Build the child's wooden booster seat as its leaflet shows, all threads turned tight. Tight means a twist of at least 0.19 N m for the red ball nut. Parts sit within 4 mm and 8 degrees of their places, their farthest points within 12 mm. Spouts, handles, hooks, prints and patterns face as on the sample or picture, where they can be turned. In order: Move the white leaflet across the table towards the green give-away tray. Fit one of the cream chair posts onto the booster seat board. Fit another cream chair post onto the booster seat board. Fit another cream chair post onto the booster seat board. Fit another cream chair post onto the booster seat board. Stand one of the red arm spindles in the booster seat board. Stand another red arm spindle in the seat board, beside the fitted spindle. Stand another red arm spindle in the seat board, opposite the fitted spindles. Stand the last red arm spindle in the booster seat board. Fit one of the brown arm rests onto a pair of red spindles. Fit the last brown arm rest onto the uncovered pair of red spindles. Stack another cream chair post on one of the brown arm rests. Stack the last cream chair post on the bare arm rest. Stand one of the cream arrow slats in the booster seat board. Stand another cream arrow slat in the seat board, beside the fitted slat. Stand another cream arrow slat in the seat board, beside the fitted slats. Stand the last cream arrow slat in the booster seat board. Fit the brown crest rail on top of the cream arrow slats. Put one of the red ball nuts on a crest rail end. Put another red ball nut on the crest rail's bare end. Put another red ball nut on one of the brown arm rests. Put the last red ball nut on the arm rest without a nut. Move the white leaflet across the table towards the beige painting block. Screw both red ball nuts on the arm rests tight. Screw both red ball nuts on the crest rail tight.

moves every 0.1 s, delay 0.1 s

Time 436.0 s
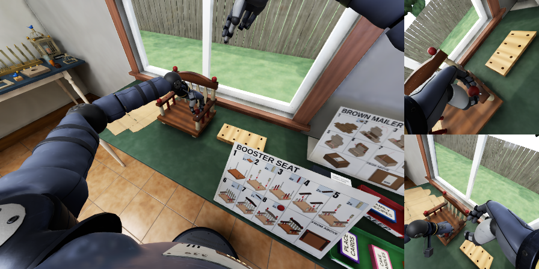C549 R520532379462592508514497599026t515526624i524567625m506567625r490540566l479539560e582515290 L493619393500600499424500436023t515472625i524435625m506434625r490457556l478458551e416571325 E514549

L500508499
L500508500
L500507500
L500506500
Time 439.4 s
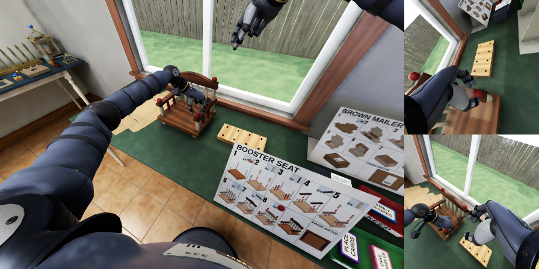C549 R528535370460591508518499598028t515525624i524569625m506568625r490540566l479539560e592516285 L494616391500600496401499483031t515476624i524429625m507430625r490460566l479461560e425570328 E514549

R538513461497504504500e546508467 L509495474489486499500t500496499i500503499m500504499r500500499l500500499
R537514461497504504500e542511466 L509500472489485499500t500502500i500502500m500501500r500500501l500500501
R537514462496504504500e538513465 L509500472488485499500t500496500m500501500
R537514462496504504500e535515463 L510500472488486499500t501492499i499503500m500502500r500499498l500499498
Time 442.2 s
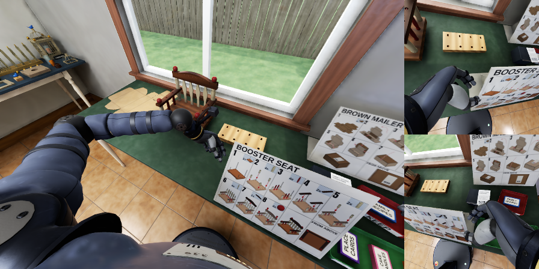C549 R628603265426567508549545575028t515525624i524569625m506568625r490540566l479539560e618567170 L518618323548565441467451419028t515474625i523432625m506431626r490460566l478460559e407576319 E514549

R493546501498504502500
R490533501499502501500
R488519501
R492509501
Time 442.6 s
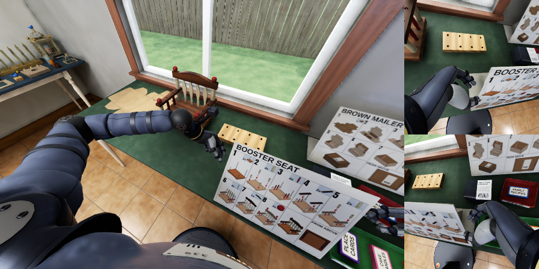C549 R625617265425565509550548572028t515525624i524569625m506568625r490540566l479539560e618567170 L518618323548565441467451419028t515474625i523432625m506431626r490460566l478460559e407576319 E514549

hold
hold
hold
R494506501499501500500 L504504497500500499500
R487513502 L508509493
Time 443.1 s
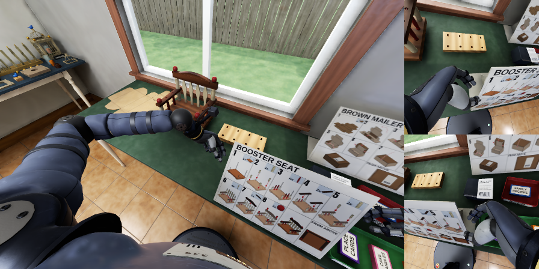C549 R624619266425565509550548572028t515525624i524569625m506568625r490540566l479539560e618567169 L518618323548565441467451419028t515474625i523432625m506431626r490460566l478460559e407576319 E514549

R483516503 L511513490
R482516502e498503498 L512514489
R484514502 L511514488501500500500
R488510502 L510512488
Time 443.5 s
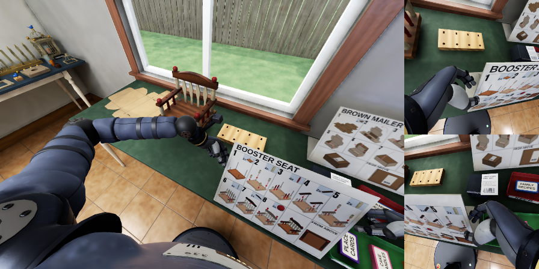C549 R616626267425565509551549571028t515525624i524569625m506568625r490540566l479539560e617567169 L523624319548565441466451419028t515474625i523432625m506431626r490460566l478460559e411581319 E514549

R493506500 L508511490
R497502500 L506509492
hold
L501501498
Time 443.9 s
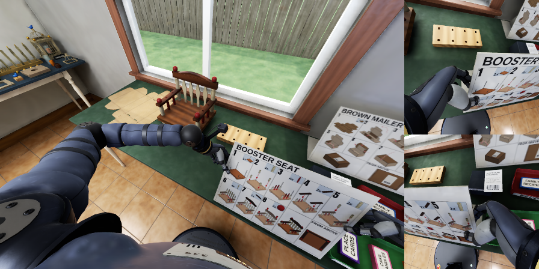C549 R614628267425565509551549571028t515525624i524569625m506568625r490540566l479539560e618567169 L527628315548565442466452419028t515474625i523432625m506431626r490460566l478460559e414584319 E514549

L500500500
Rt500505500i500496500m500496500 Lt500493500i500504501m500506500
hold
Rm500496500 Li500505500m500506500
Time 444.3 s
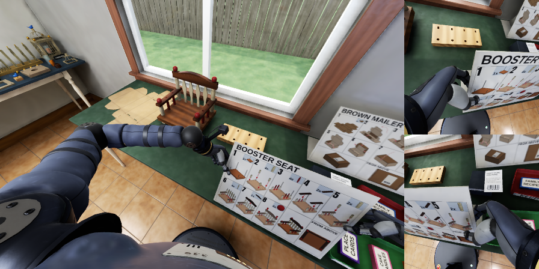C549 R614628267425565509551549571025t515527624i524567625m506566625r490540566l479539560e618567169 L527628315548565442466452419023t515471625i524433626m506434626r490460566l478460559e414584319 E514549

Rt500504500i500496500m500496500 Lt500494500i500507500m500506500
Rt500503500m500496500 Lt500495500i500507500m500506500
Rt500503500i500496500m500496500 Lt500495500i500506500m500506500
Rt500504500i500496500m500496500 Lt500495499i500507499m500506499
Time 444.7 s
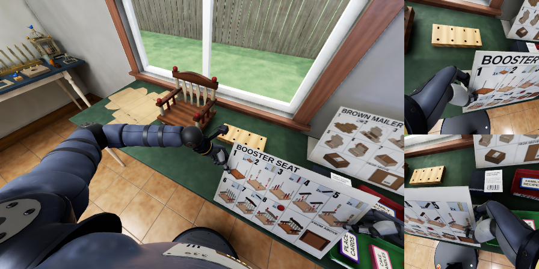C549 R614628267425565509551549571015t515532624i524562625m506561625r490540566l479539560e618567169 L527628315548565442466452419008t515464625i524441626m506442626r490460566l478460559e414584319 E514549

Ri500496500m500496500 Lt500495499i500507499m500506499
Rt500504500i500496500m500496500 Lt500495500i500506500m500505500
Rt500504500i500496500m500495500 Lt500497499i500501499m500501499
Rt500504500i500496500m500495500 Lt501492497i499501498m500503498r500500498l501500499
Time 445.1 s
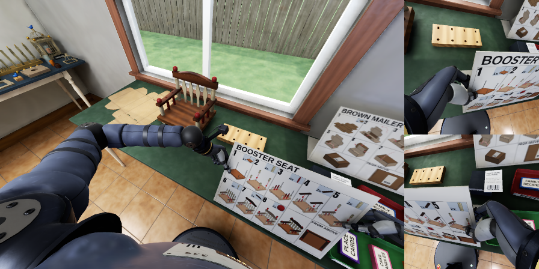C549 R614628267425565509551549571006t515536624i524558625m506557625r490540566l479539560e618567169 L527628315548565442466452419000t515462625i524447626m507446626r490460566l478460559e414584319 E514549

Rt500504500i500496500m500495500 Lt501488495i499503498m499504497r500500497l501500497
Rt500499500i500495500m500500499 Li499504498m499505497
Rt500501499i500498500m500499499 Li499505498m499506497r500500497
Rt500506498i499499499m500497498r500500499l500500499 Lr500500497l500500498
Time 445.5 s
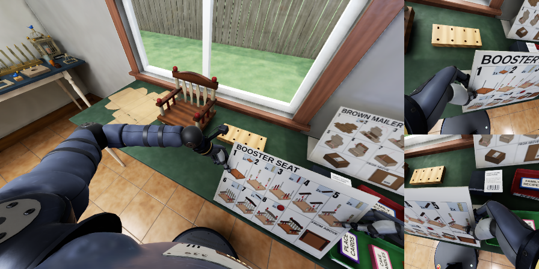C549 R614628267425565509551549571002t515537625i524553626m506554625r490540566l479539560e618567169 L527628315548565442466452419000t515460624i524446625m506446625r490460563l479460557e414584319 E514549

Rt501511496i499498498m500495498r500500497l501500497 Ll500500498
Rt501513496i499497498m500494498 Li499504499r500500497l500499498
Rr500500497l501501497
Rt501510497r500500497l501501497 Lr500499497l500499498
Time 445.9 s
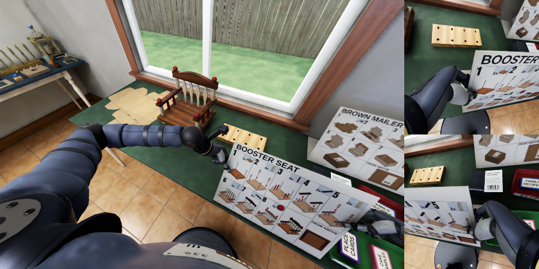C549 R613628267425565509551549571000t515539624i524553625m507554625r490540563l479539557e618567169 L527628315548565442466452419000t515460624i524447625m506446625r490460560l479460554e414584319 E514549

Rm499494497
Rr500500497l500500498
Rr500500497l500500498 Lr499499498l500499498
hold
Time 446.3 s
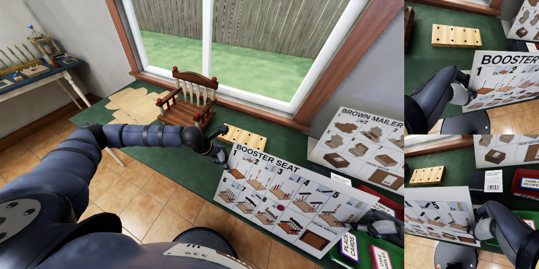C549 R614628267425566509551549571000t515539624i524553624m507553625r490540560l479540554e618567169 L527628315548565442466452419000t515460624i524447625m506446625r491459558l479459553e414584319 E514549

R500496500r500501498l500501498 L500496500
R500488500 L500488500r500498499
R500483500 L499483500
R500483500r499501499l500501499 L499482500
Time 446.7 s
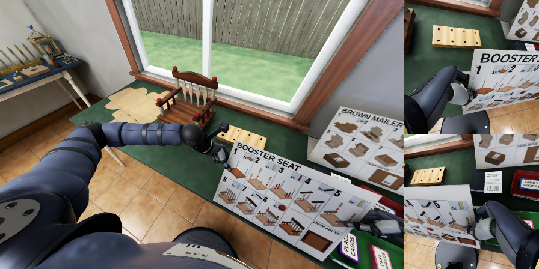C549 R613625267425566509551549571000t515539624i524553625m507553625r490541558l479541552e617566169 L527625314548565442466452419000t515460624i524446625m506446625r490457556l478458551e414583320 E514549

R500487499 L499487500
L500494500
Rr500501499
hold
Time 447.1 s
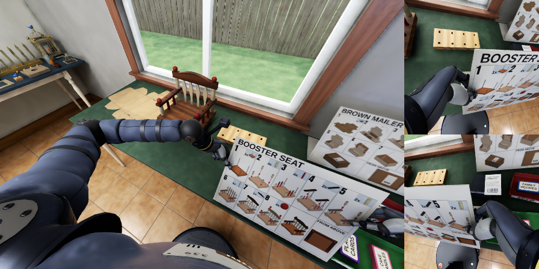C549 R614621267425566509551549571000t515539624i524553625m507553625r490541557l478541552e617566168 L527621314548565442466452419000t515460624i524446625m506446625r490457556l478458551e414581321 E514549

hold
R500492500 L499492500e499493502
R500484501e498503499 L499484500e499489504
R499477502 L498478503e499487504
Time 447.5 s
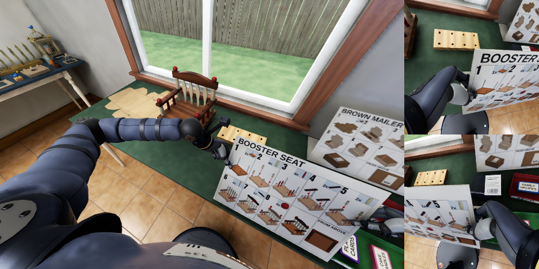C549 R613618267425566509551549571000t515539624i524553625m507553625r490542556l478541551e616566168 L527618315548565442466452419000t515460624i524446625m506446625r490457556l478458551e414578321 E514549

R497473505 L496474506
R493473513 L492473513
R489477520 L488477521
R486486526 L485486527
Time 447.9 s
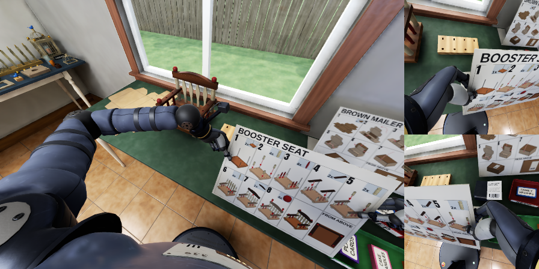C549 R611608271425566509551548571000t515539624i524553625m507553625r490542556l478541551e618565169 L524608319548565442466452419000t515460624i524446625m506446625r490457556l478458551e412574323 E514549

R484493529 L483494530
R483498530e518493527 L483497531
R483499531e518493529 L483499532500501500500
R484499531 L483500531
